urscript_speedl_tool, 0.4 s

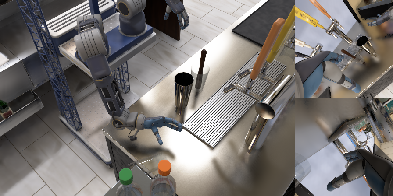R 70 955 598, 63 -2 -77, 77 3 63, 81, tips 12 -11 103, 18 89 104, 3 90 105, -11 90 102. L 102 743 1045, 0 100 0, -72 0 69, 81, tips 13 10 103, 18 -89 104, 3 -89 105, -11 -90 102. Camera 1059, -2 77 64, 100 2 0

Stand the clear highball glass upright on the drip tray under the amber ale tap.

speedl(in_tool([-0.033, -0.019, 0.000, 0.39, 0.38, 0.44]), a=5) # right
rq_move(0) # right
set_thumb([0.000, 0.000, 0.000]) # right
set_index([0.000, 0.000, 0.000]) # right
set_middle([0.000, 0.000, 0.000]) # right
set_ring([0.000, 0.000, 0.000]) # right
speedl(in_tool([0.000, 0.000, 0.000, 0.00, 0.00, 0.00]), a=5) # left
rq_move(0) # left
set_thumb([0.000, 0.000, 0.000]) # left
set_index([0.000, 0.000, 0.000]) # left
set_middle([0.000, 0.000, 0.000]) # left
set_ring([0.000, 0.000, 0.000]) # left
